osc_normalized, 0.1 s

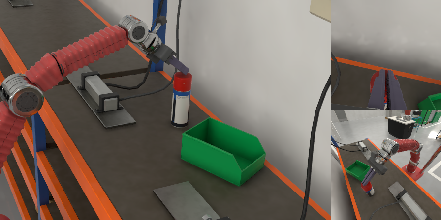R 792 67 220, 76 6 -65, 9 -100 1, 5. Camera -71 -1442 964, 41 78 -46, 90 -44 6

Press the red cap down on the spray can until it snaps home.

[0.003, 0.000, 0.004, 0.000, 0.000, 0.000, 1.00]
